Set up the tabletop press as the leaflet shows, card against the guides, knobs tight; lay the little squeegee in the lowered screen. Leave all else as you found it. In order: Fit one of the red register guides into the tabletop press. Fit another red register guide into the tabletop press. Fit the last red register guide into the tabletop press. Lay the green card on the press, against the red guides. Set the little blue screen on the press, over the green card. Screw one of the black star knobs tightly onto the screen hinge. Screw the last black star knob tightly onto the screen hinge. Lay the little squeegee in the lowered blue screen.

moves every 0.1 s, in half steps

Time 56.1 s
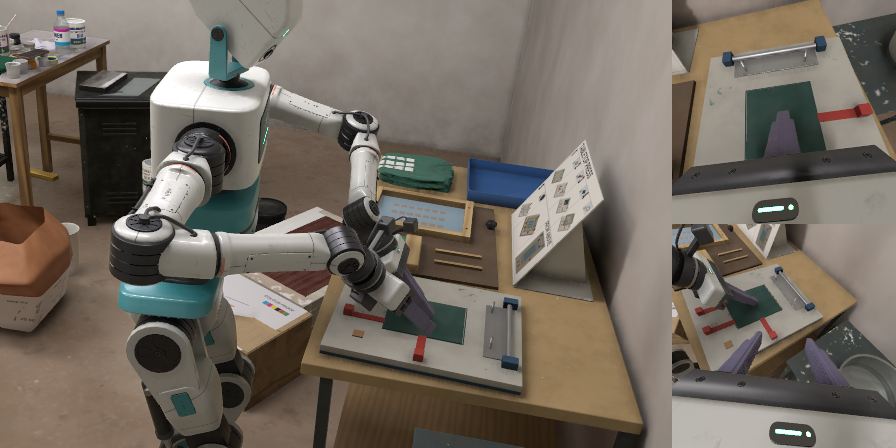C526 R549682531555571544563500422081e440628479 L568713582563577485477500403000e525643664

hold
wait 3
L501500502
hold
hold
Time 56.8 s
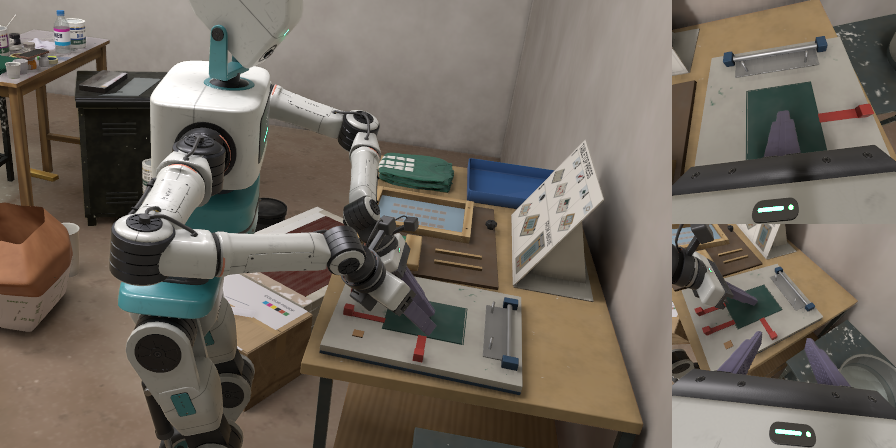C526 R549682531555571544563500422081e440628479 L568713582563577485478500403000e525643665

hold
L501490519502500504540
L502476540504500509500
L504464561504500514500
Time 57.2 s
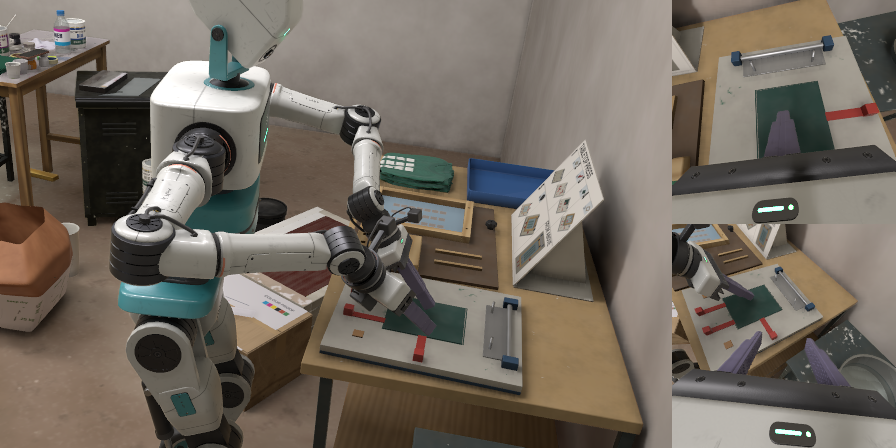C526 R549682531555571544563500422081e440628479 L568709588559580487478500403000e526641669

L506458578502500516500e509458574
L508466592504500514500
L509478598502500510500
L512492601502500506500
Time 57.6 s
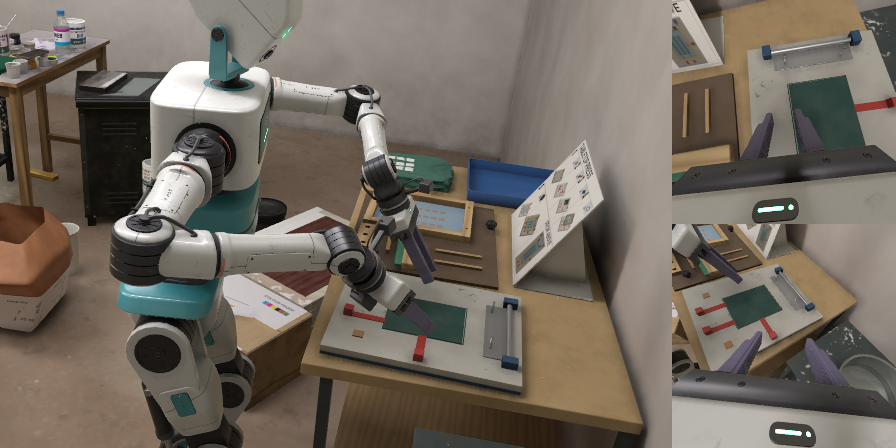C526 R549682531555571544563500422081e440628479 L570703609552584487477499403040e526634688

L514500605
L514506605501500502500
L514506605e467492587
L513504603501498502500e462486585
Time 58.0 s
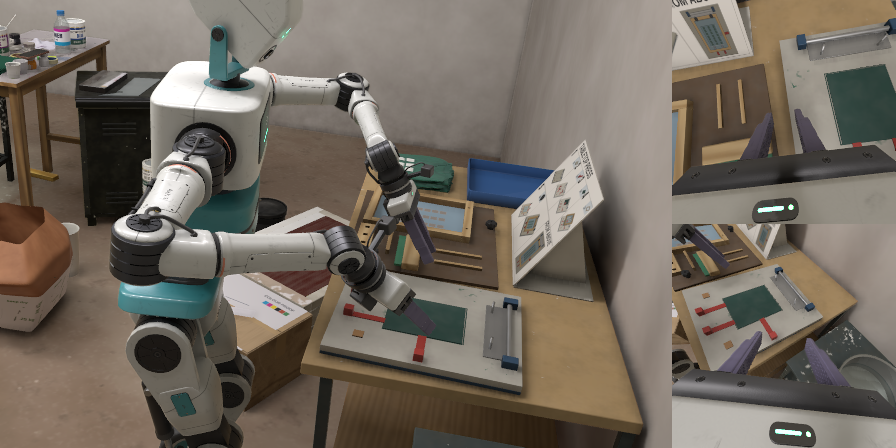C526 R549682531555571544563500422081e440628479 L573704632551585488477500403040e520633709

L513502603e456492581
L513504603e452496577
L513504603501500502500e451492568
L513504603e445494566
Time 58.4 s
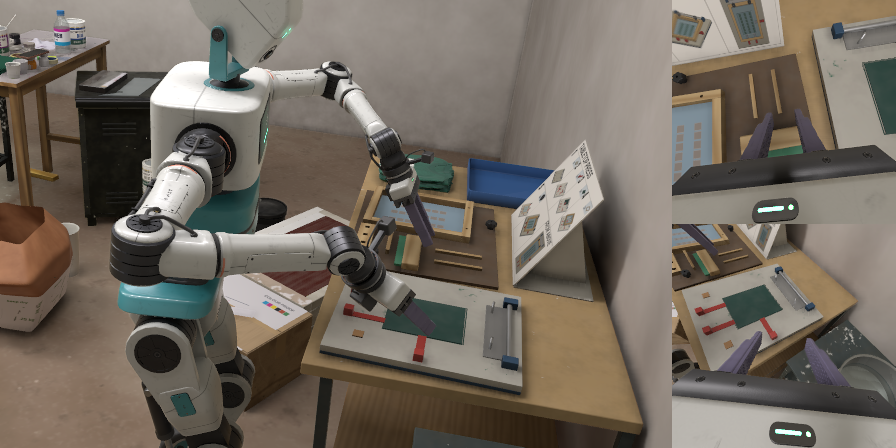C526 R549682531555571544563500422081e440628479 L576704655551585488477500403040e509631726

L514502605e443492561
L512504606
L513504603
L513504603501498502500
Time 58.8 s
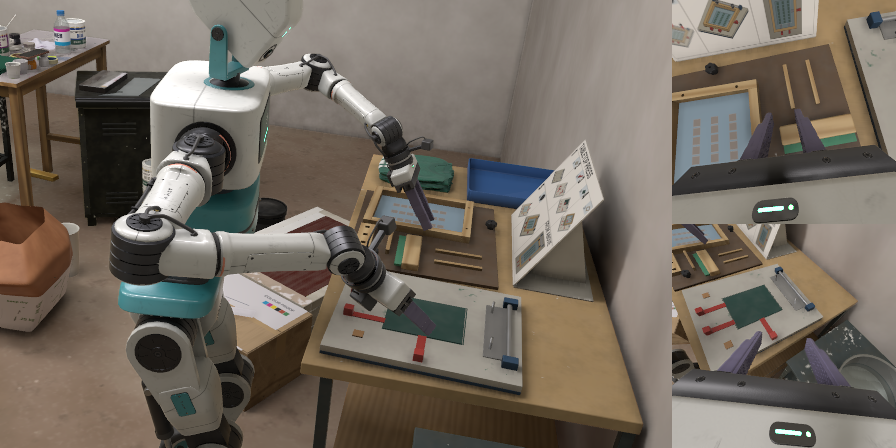C526 R549682531555571544563500422081e440628479 L578705678550586488478500403040e496630739

L514502605
L513504603
L513504603
L513502603
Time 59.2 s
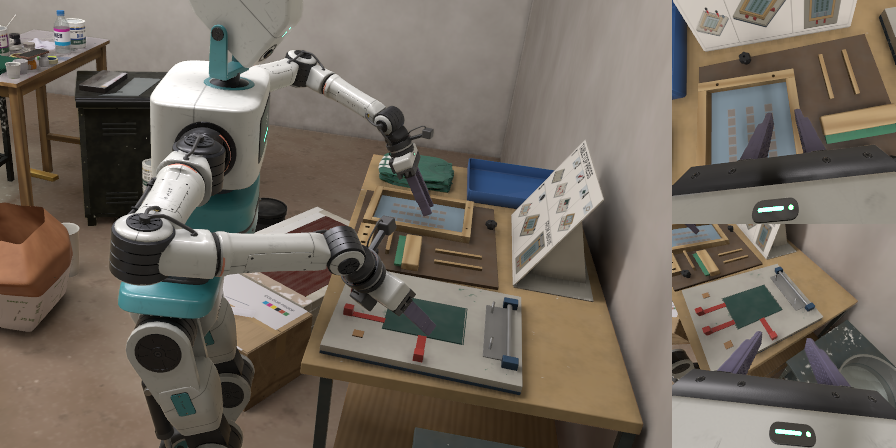C526 R549682531555571544563500422081e440628479 L581706701550586489478500402040e485630745

L513502603e472492516
L514504605501500502500
L514502605
L513504603
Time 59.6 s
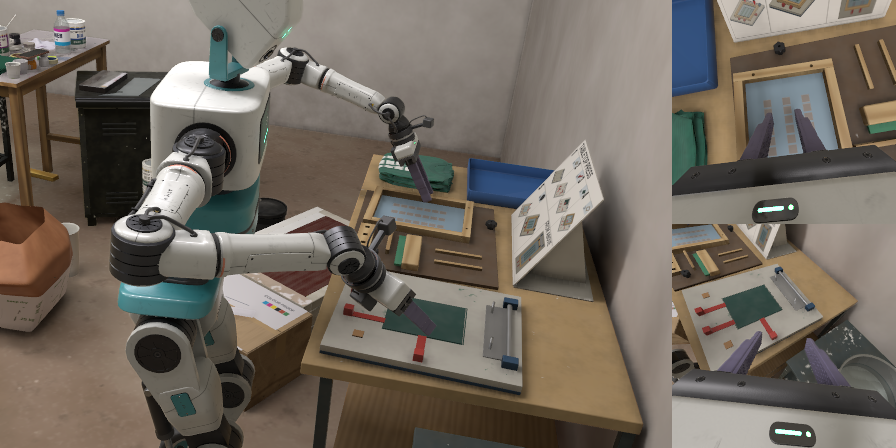C526 R549682531555571544563500422081e440628479 L584706724549586488478499402040e480629748

L513504603
L513506599
L511510589503500501500
L508524560
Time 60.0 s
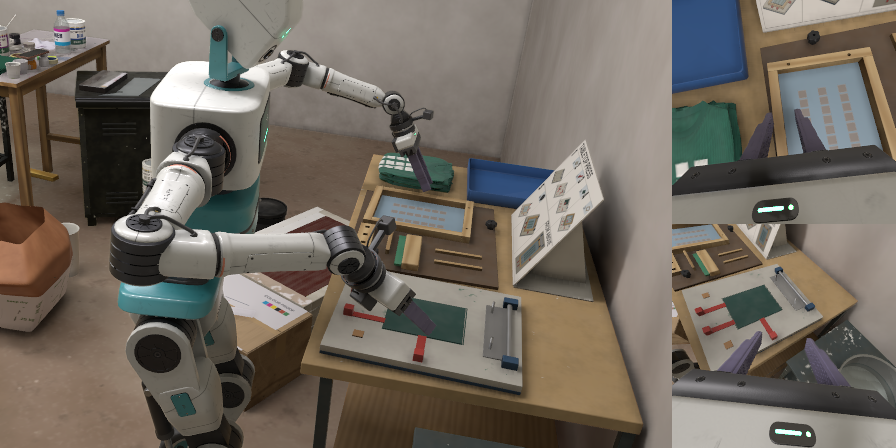C526 R549682531555571544563500422081e440628479 L586708745549587489478499402040e480631748

L503534529
L502524510
hold
L500500500
hold
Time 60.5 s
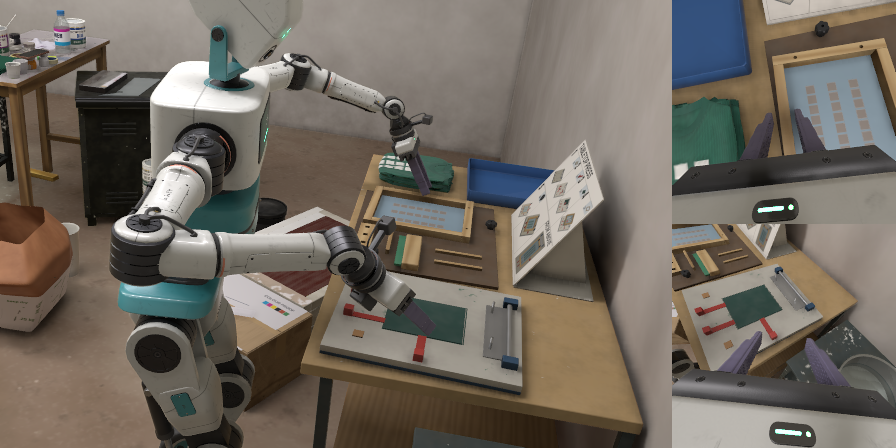C526 R549682531555571544563500422081e440628479 L586712747549587489478500402040e482633747

L500502500
L504512498
L505522496
L503528497
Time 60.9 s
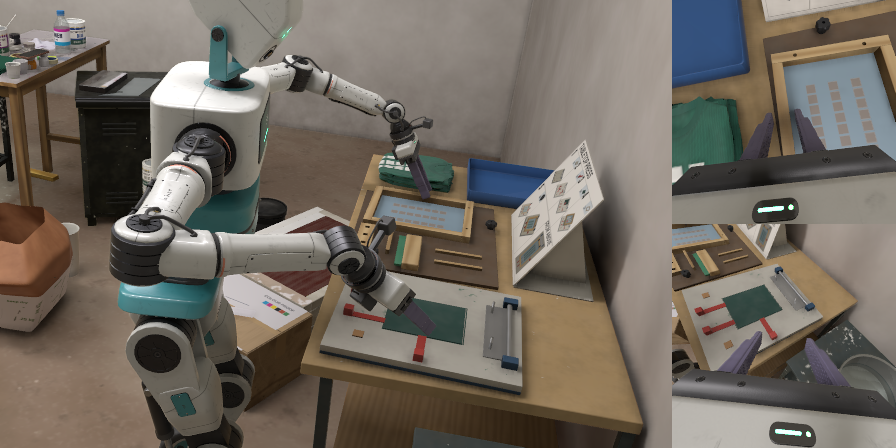C526 R549682531555571544563500422081e440628479 L587716747549587489478500402040e483634746

L500526500
L500516500
hold
hold
L500500500500500500460
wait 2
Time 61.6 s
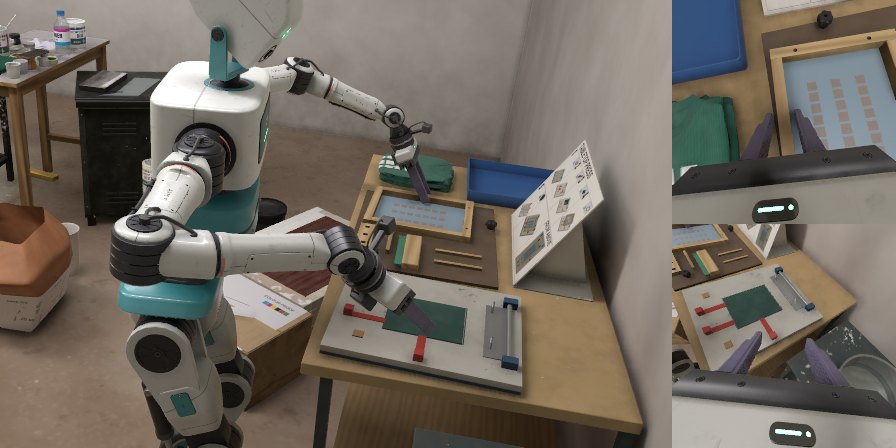C526 R549682531555571544563500422081e440628479 L587719747549587489478500402040e484635746

hold
hold
hold
L500496500
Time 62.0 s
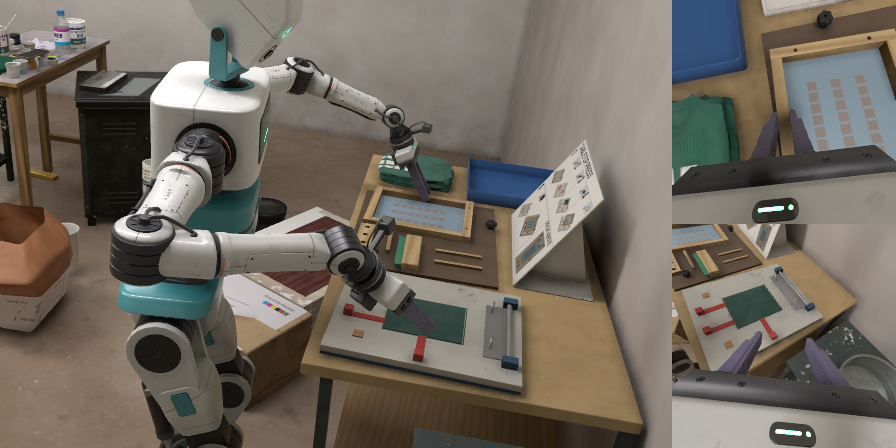C526 R549682531555571544563500422081e440628479 L587719746549587489478500402021e484635746

L500480500
L500460500
L500444494
L498438486
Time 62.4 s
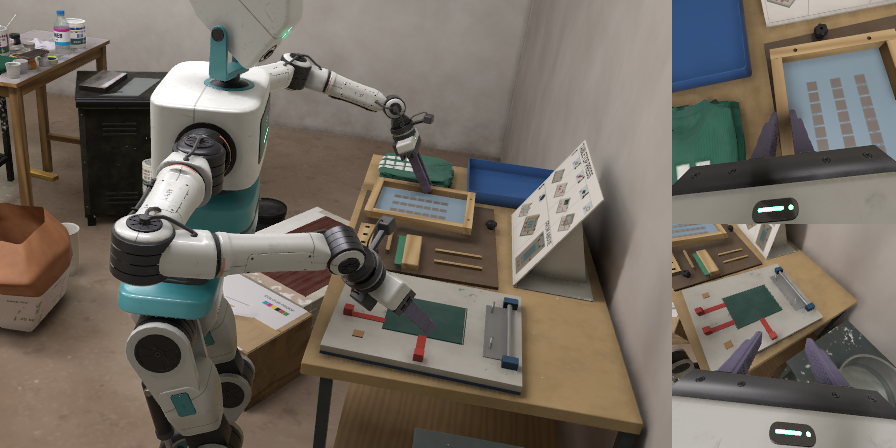C526 R549682531555571544563500422081e440628479 L587710746549587490478501402021e482633747

L496452460
L495470431e493480505
L493486410
L491492400
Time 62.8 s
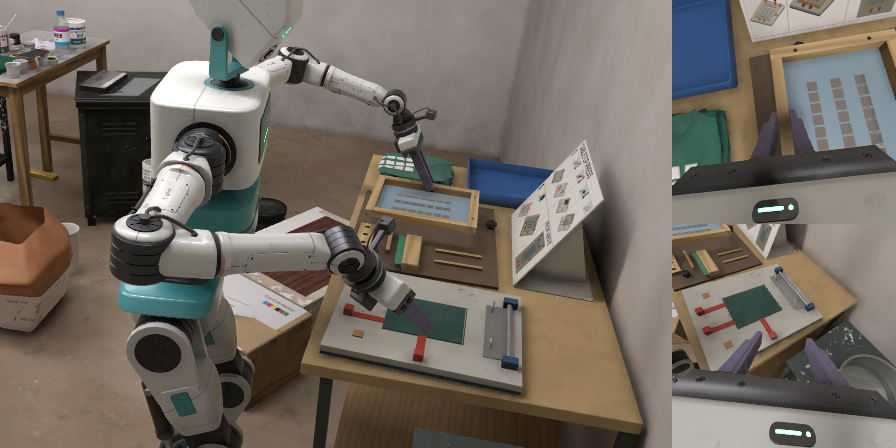C526 R549682531555571544563500422081e440628479 L586704730549587491479501402021e480629748

L489498396496502502500
L489498396
L491496395
L491496395
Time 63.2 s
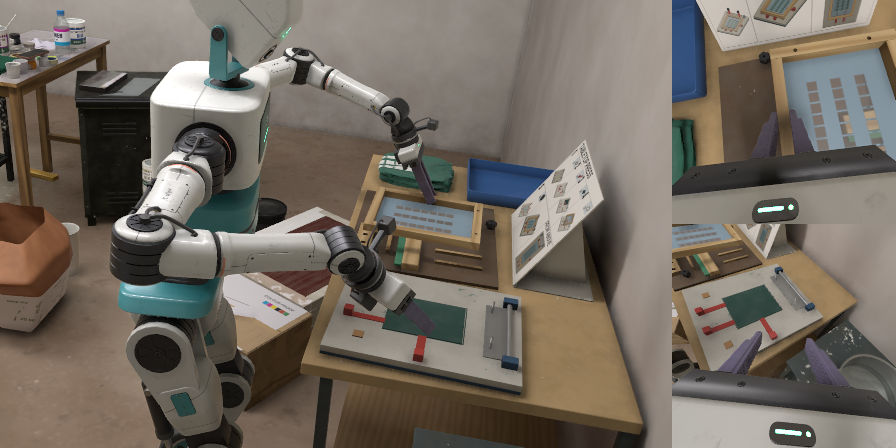C526 R549682531555571544563500422081e440628479 L584703707549587490478501402021e484629746

L489498396
L489498396496502500500e541494479
L489498396
L489496396
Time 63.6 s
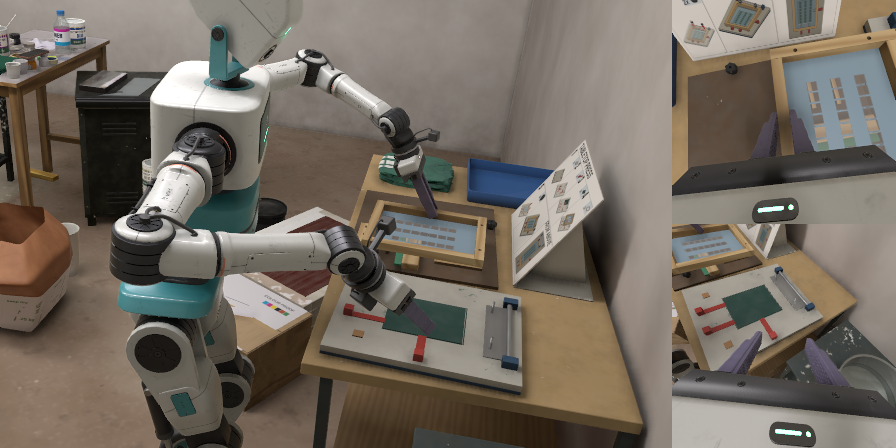C526 R549682531555571544563500422081e440628479 L582703684549586489478500402021e493628741

L489498396
L491496395
L491496395e556496448
L490498398
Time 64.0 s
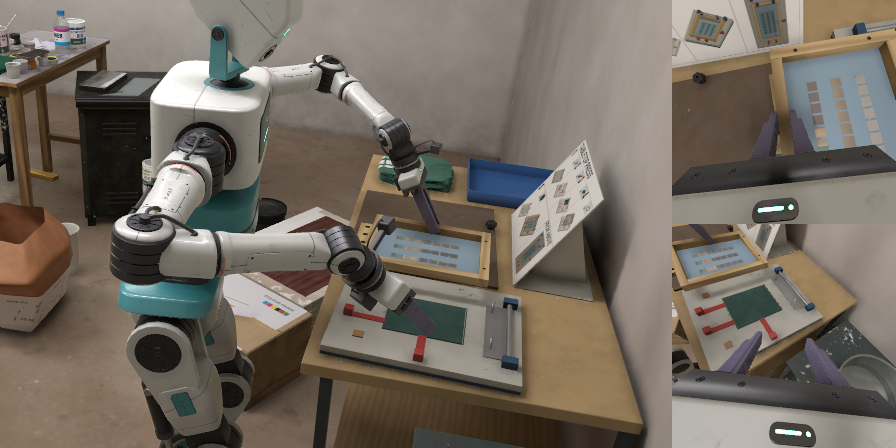C526 R549682531555571544563500422081e440628479 L580703661549586489478500402021e505628731

L490496398498502501500
L490496398
L490498398
L491498395e547498420
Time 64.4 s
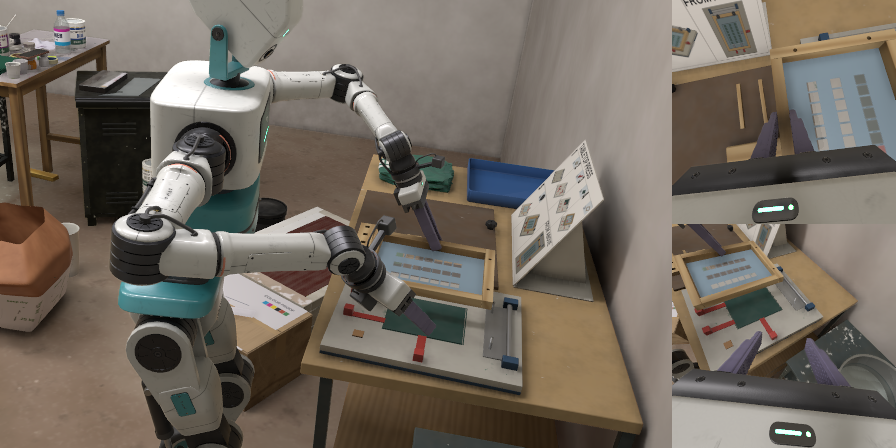C526 R549682531555571544563500422081e440628479 L578703639549587489478500402021e516629716

R500500500 L491496395e542498413
L490494398
L490496404
L492500414
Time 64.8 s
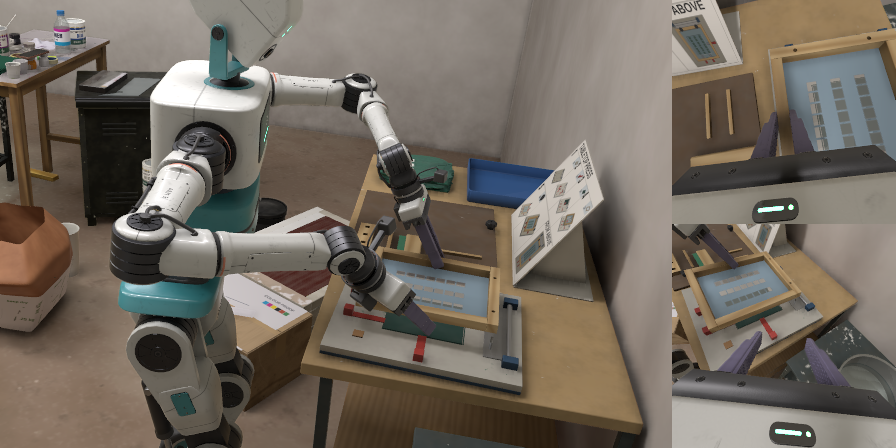C526 R549682531555571544563500422081e440627479 L576702617549587489478500402021e524630698

L494510440
L496518465
L499512487
L498502496
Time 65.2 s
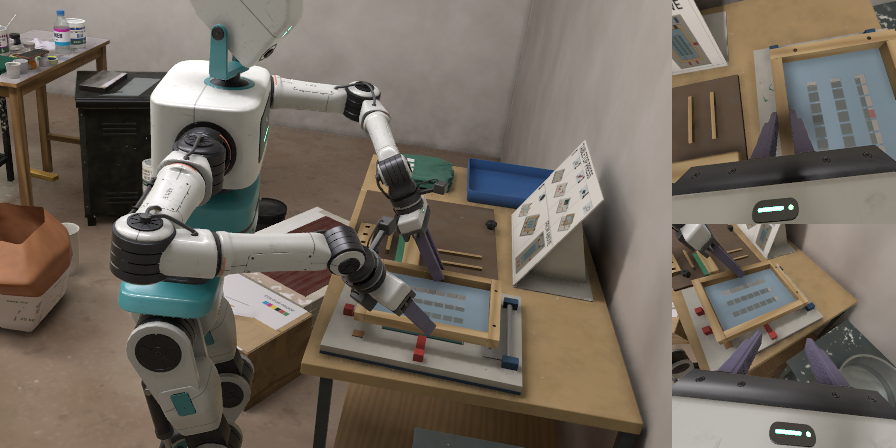C526 R549682531555571544563500422081e440627479 L576705610549587489477500403021e526632689

hold
hold
L500506500
L502512499
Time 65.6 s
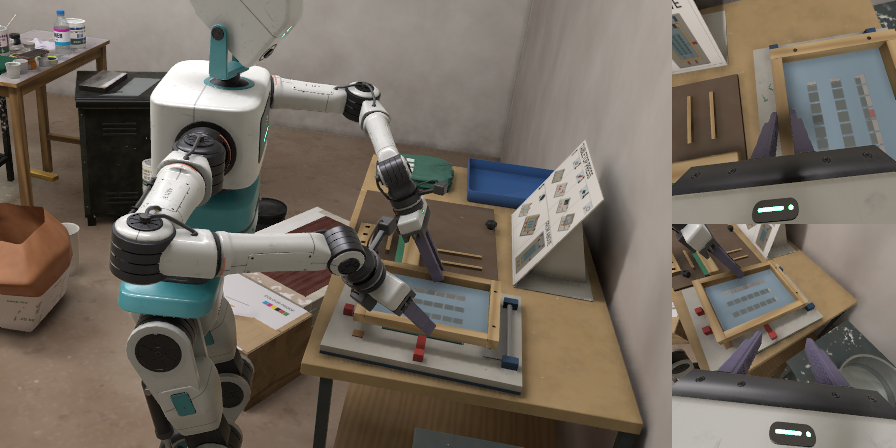C526 R549682531555571544563500422081e440627479 L576706610549587489477500403021e526632689

L502514499501500502500
L500512500
hold
L500500500497500499500
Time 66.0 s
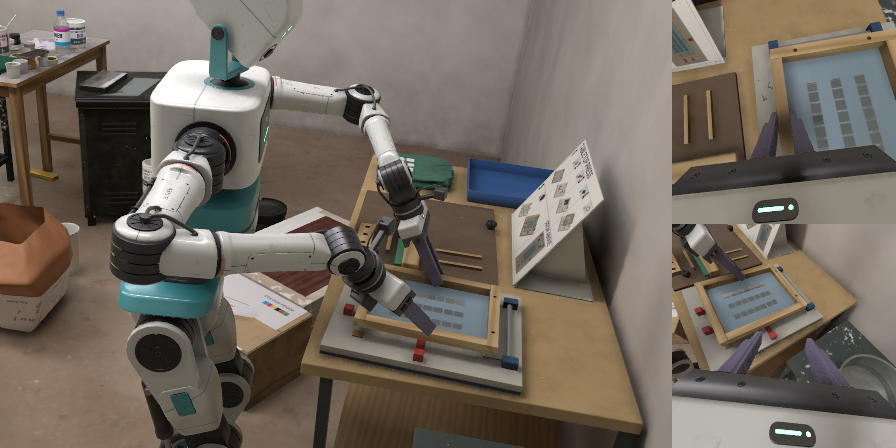C526 R549682531555571544563500422081e440627479 L576708610548587489477501403021e526634688

hold
hold
L498508501
L498518501
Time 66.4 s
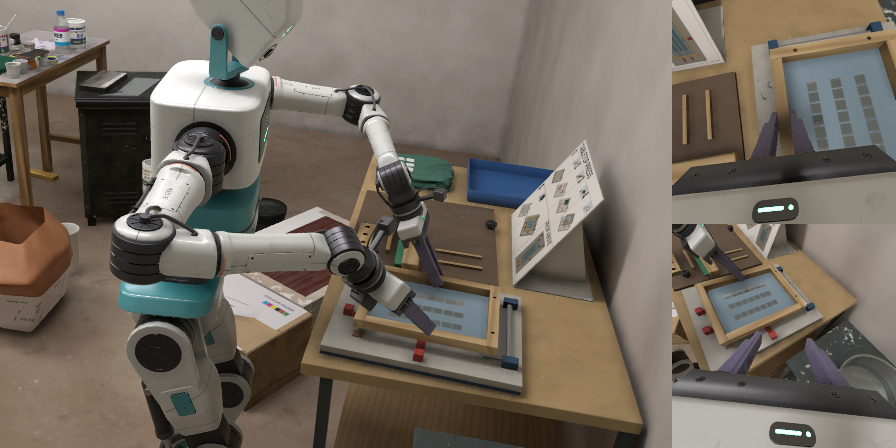C526 R549682531555571544563500422081e440627479 L576709610548587489477500403021e526634689

L500522500
L502520499
L500516500
L500510500
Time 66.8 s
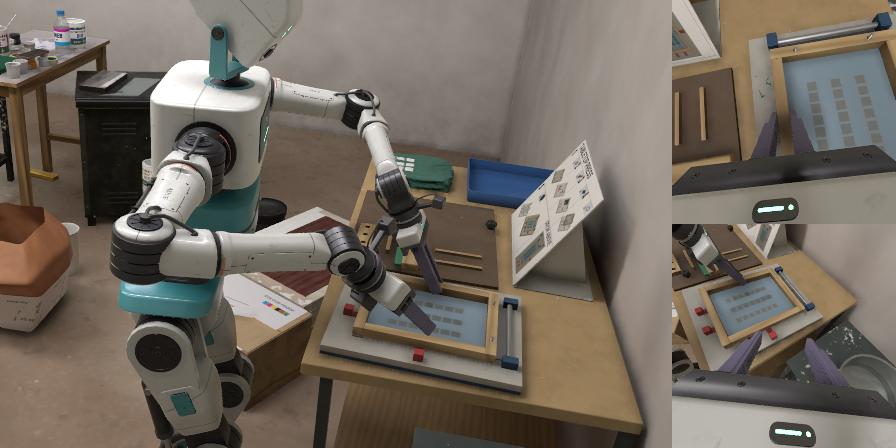C526 R549682531555571544563500422081e440627479 L576714610549587489477500403021e526637688

L499504498
L500502500
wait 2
L500502500503500501523
Le502490495
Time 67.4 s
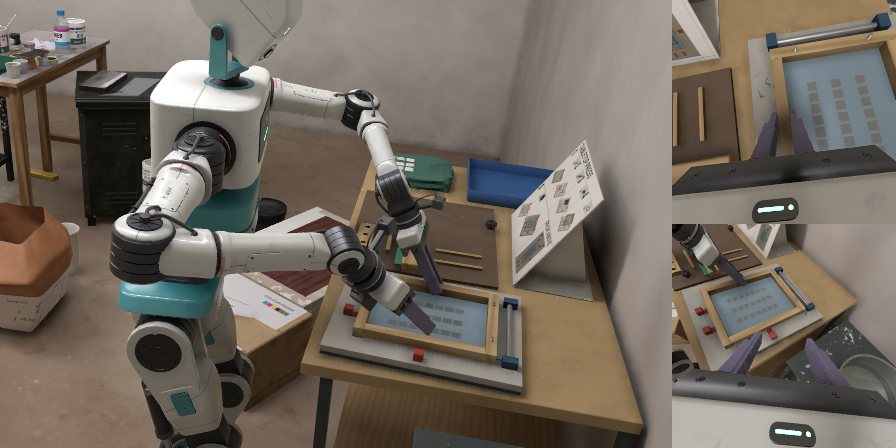C526 R549682531555571544563500422081e440627479 L576714610549587489477500403021e526637688

hold
L498502501
L498502496500500500500
hold
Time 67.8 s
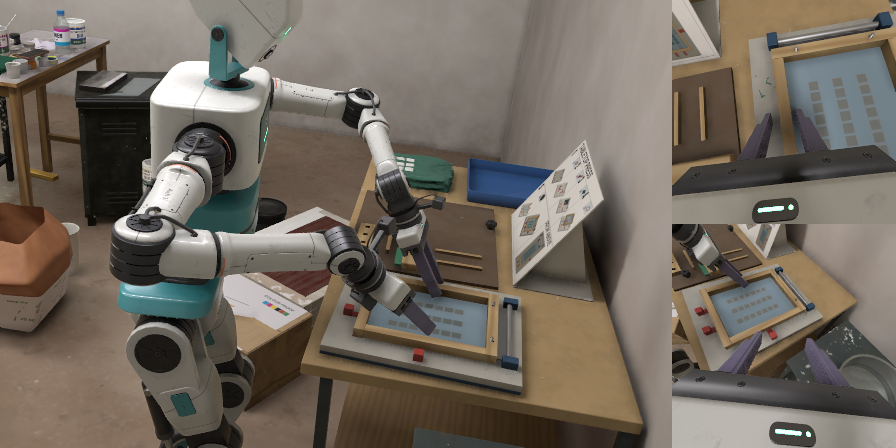C526 R549682531555571544563500422081e440628479 L576714610549587489477500403044e526636688

L499492498
L499472498
L495454509499490503497
L485448526497476508500
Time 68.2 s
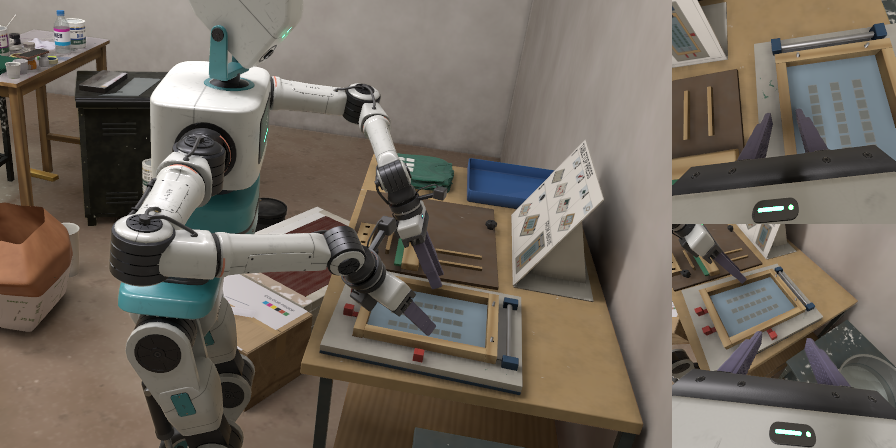C526 R549682531555571544563500422081e440628479 L575707611548587491483499402044e526633689

L470462547491456515500
L456486566487434521500
L447502576485420526500
L442506579484414528500e489506541
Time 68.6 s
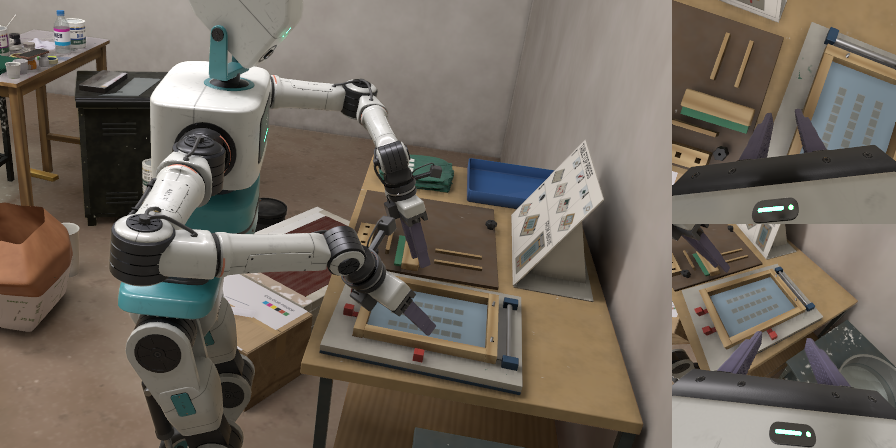C526 R549682531555571544563500422081e440628479 L565704626534594502534490407041e525633696

L440508579483412531500
L441506577483412531500
L440506575485414530500
L441506572486416528500
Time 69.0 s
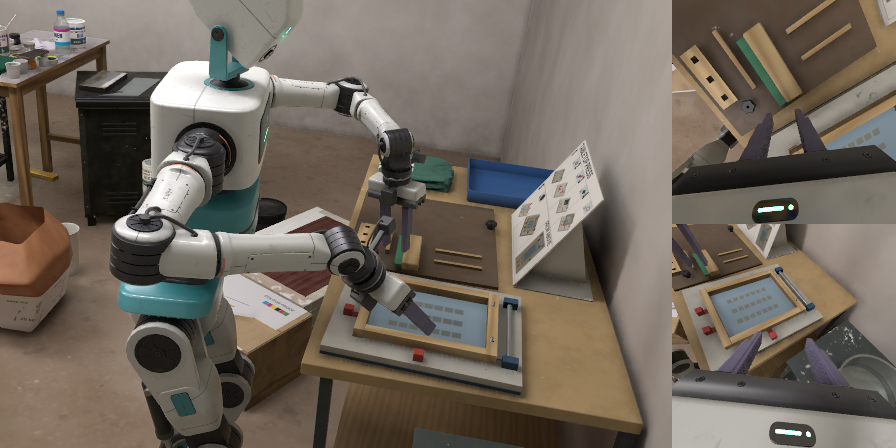C526 R549682531555571544563500422081e440628479 L552705642510599504586493449041e520635709

L445512571488434522500
L449524569493462514500
L462534555499482507500
L480540530
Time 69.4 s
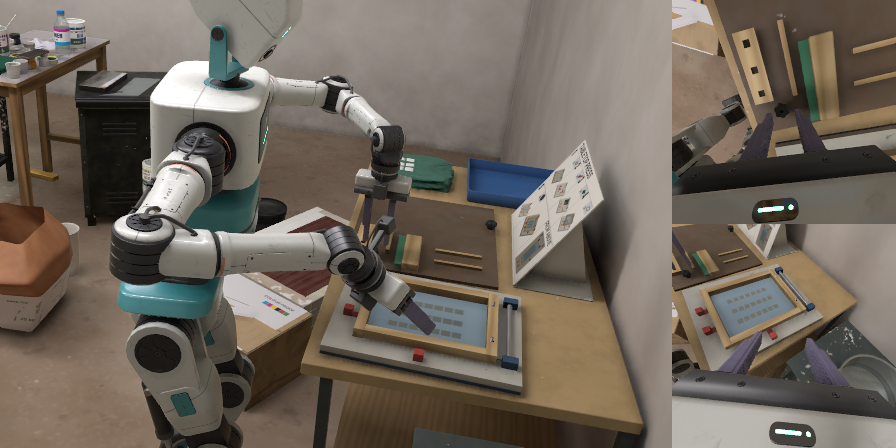C526 R549682531555571544563500422081e440628479 L542711656500600500597500475041e511639723

L493534509
L499516503
L500504500500500500500
hold
hold
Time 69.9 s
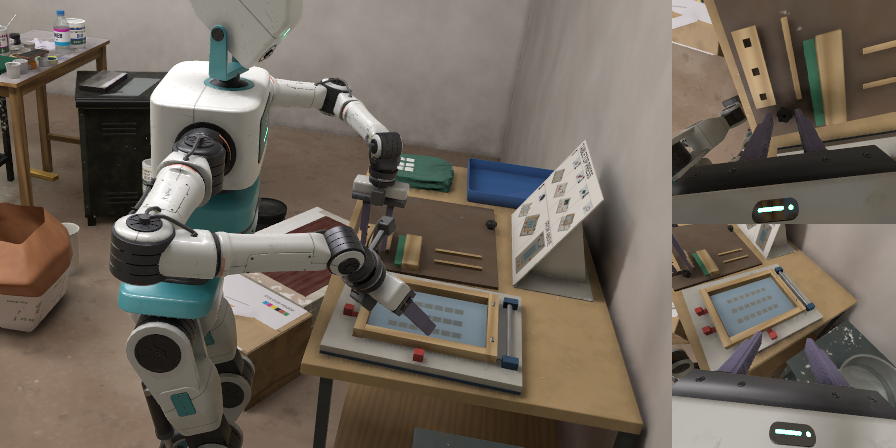C526 R549682531555571544563500422081e440628479 L542714656500600500597500474041e510641724

L502508499
L501518497
L499522498
L500520500500500500460
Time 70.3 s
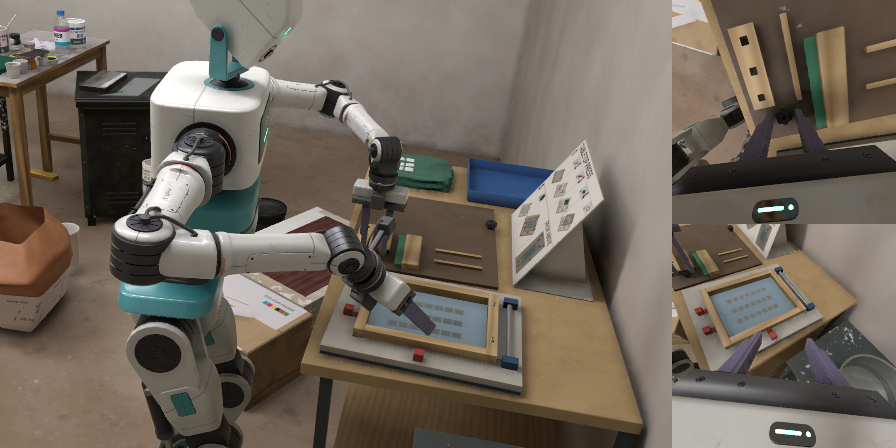C526 R549682531555571544563500422081e440628479 L542717656500600500597500474041e510643723

hold
hold
hold
L500500500
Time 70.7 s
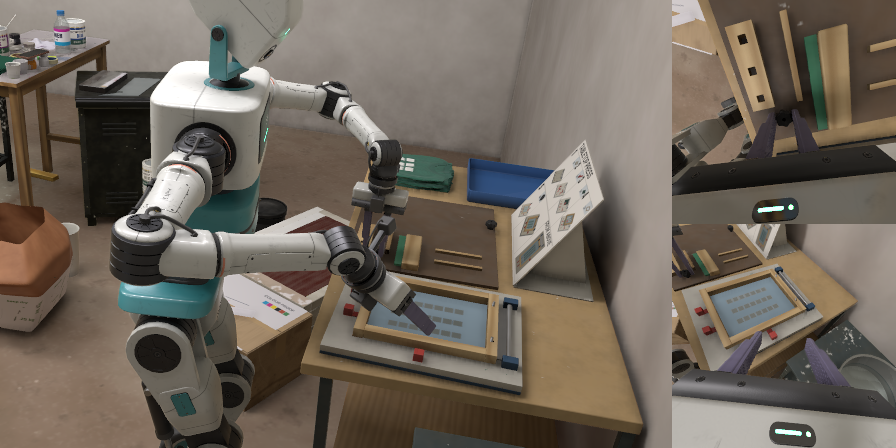C526 R549682531555571544563500422081e440628479 L542719656500600500597500474029e510643723

hold
L500498500
L500484500
L500468500
L500452500e502472506
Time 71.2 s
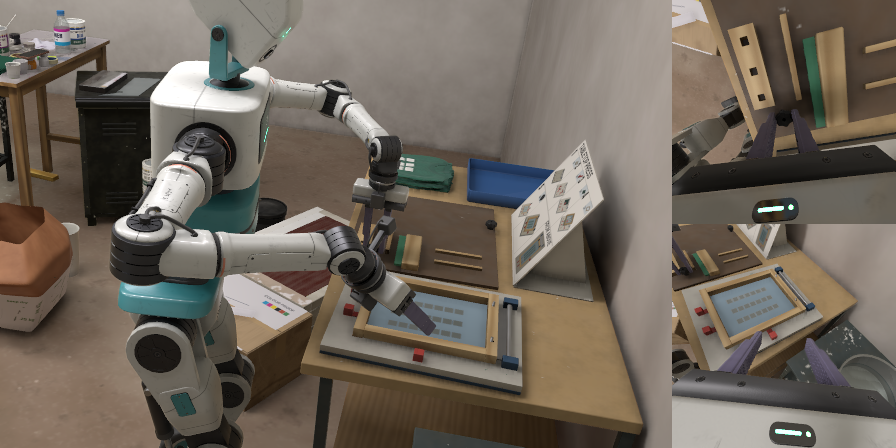C526 R549682531555571544563500422081e440628479 L542715656500600500597500474029e510642724

L500442500
L500446500
L498460501
L500478500
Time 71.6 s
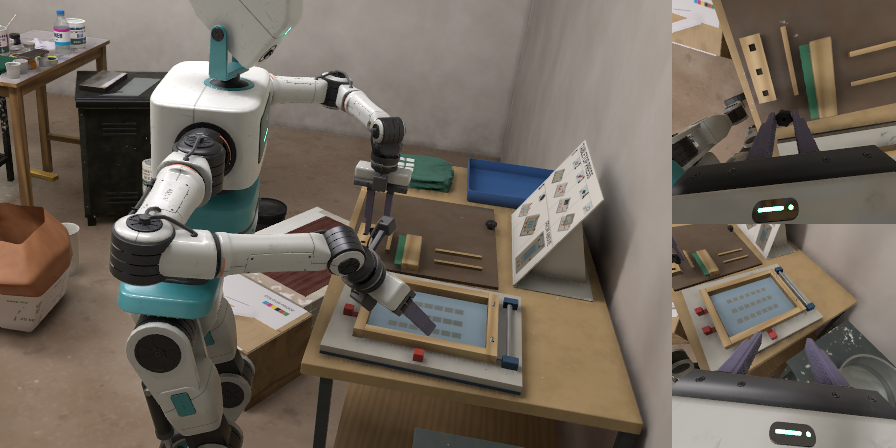C526 R549682531555571544563500422081e440628479 L542704656500600500597500474029e510636724

hold
hold
hold
B500500499
B500500494
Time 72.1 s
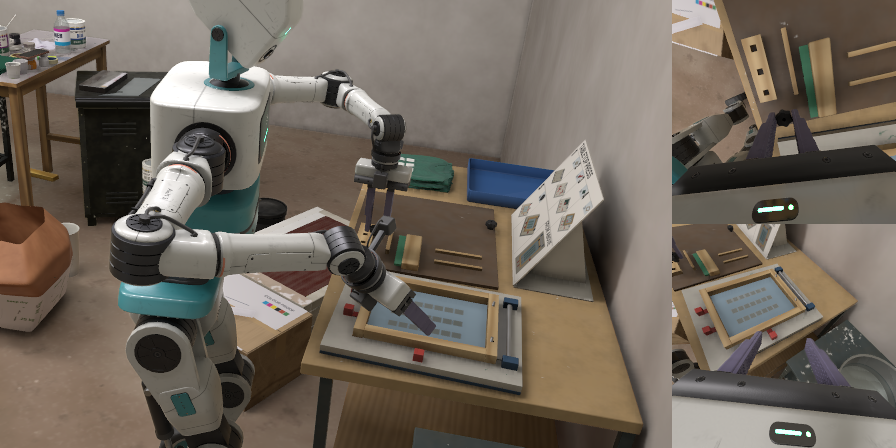C526 R549682531555571544563500422081e440628479 L542703656500600500597500474029e511636724

B501500484
B502500472
R499500498 B502500461
L501500497 B503500452
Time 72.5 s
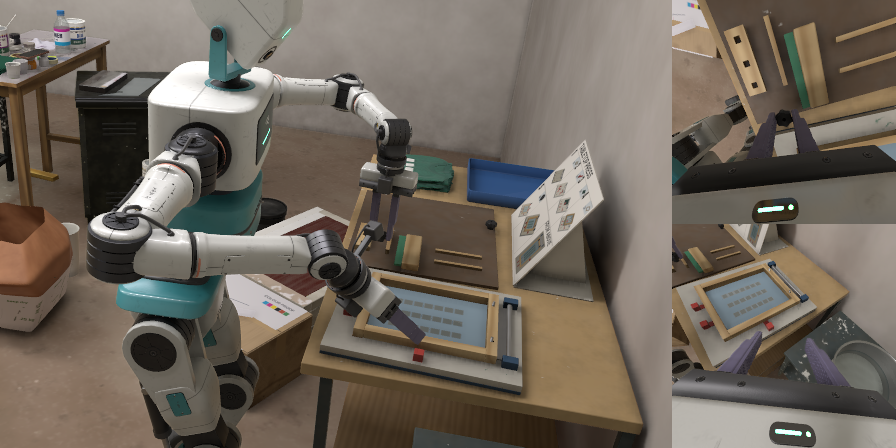C526 R542682522559571540556500417081e430628479 L545703647500600500594500467029e519636718

R499500498 B504500443
B504500436
R499502498 B504500430
R497500499 B504499426
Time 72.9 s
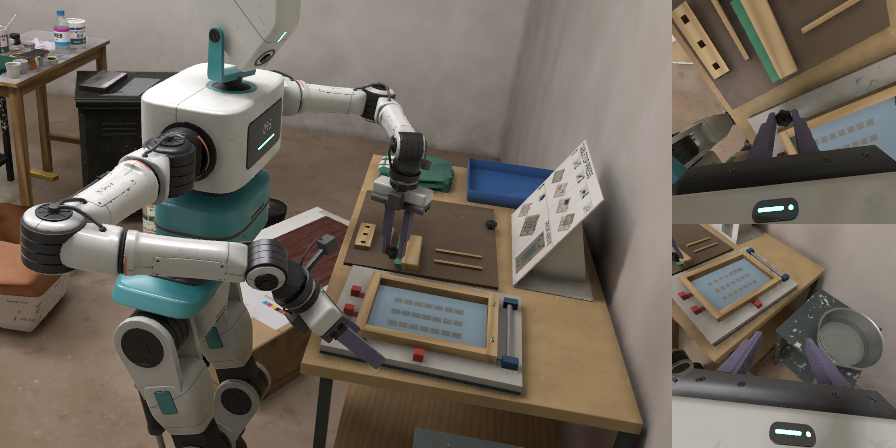C526 R524682503565571528539500408081e405628483 L551703625500600500586500449029e539636699

L499500498 B505499424
B505500424
B504500425
B504500428
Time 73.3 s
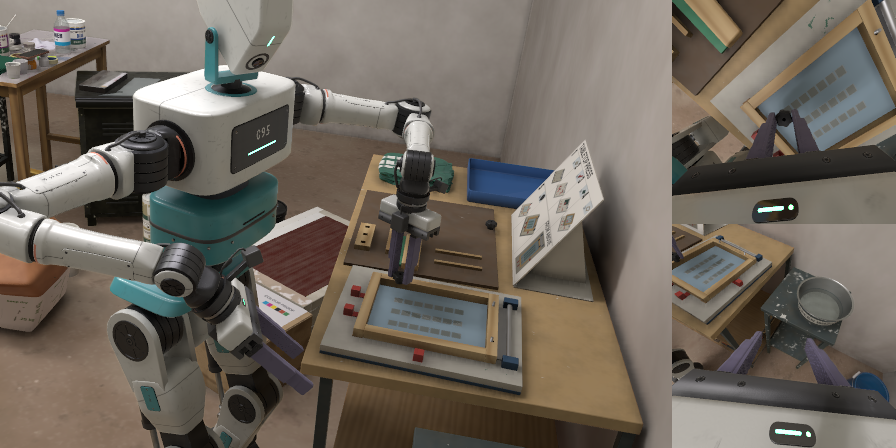C526 R497682485570571512517500401081e376628493 L552703598500600500572500430029e558636672

B504500433
B504500440
L501500502 B503499448
B503500457
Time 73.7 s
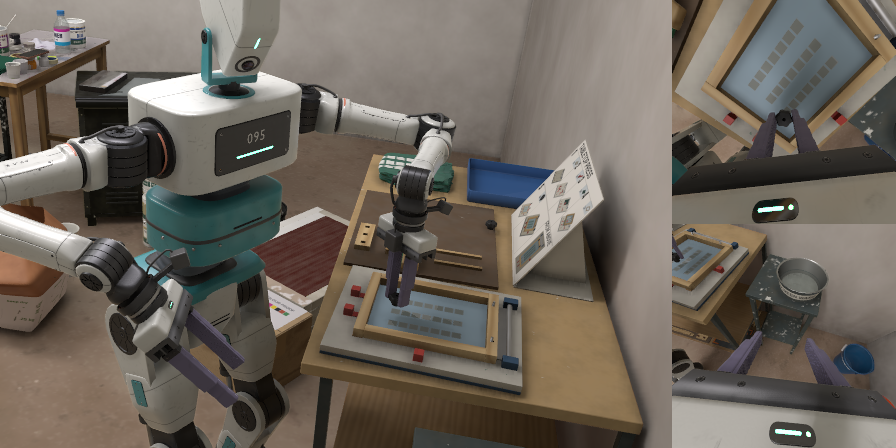C526 R472682476571571498498500400081e356628507 L548703576500600500557500418029e568636648

R501500502 B502500467
R503500501 L501500502498500501500 B501500478
R503500501 L501500502 B501500490
R503500501 L501500502
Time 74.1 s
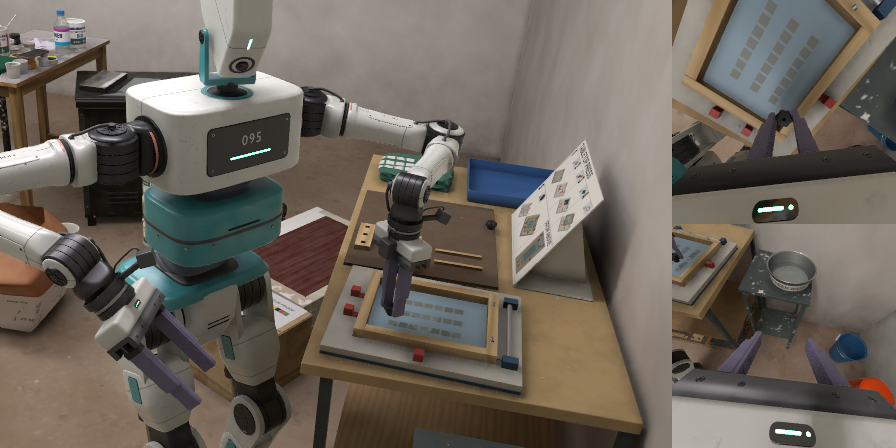C526 R463682474571570493491500400081e349628513 L545703568500600500551500414029e571636639

hold
hold
hold
hold
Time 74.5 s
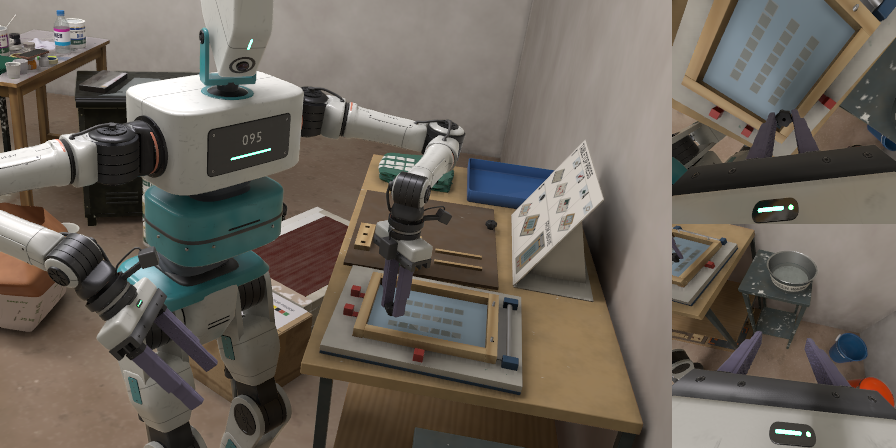C526 R464682474570571493491500400081e349628512 L545703568500600499551500414029e571636640

hold
L519500494500490500500
L541498489500478500500
L563498485500466500500
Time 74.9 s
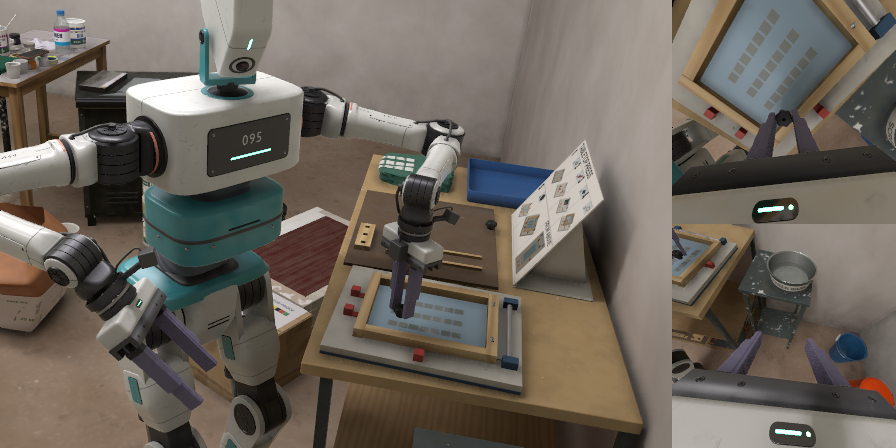C526 R463682474570571493491500400081e349628512 L551703567500600500561500421029e571636640

L582496479500456500500
L591496475499450498500
L593496474499448498500
L595496473499448498500
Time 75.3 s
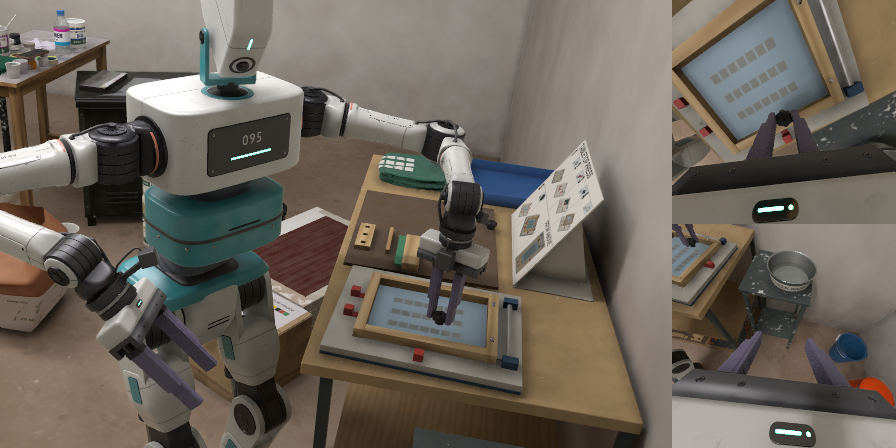C526 R463682474570571493491500400081e349628512 L572702562499600500586501449029e570636638

L595496473499448498500
L593496474499450498500
L588496476499454498500
L570498480499462498500
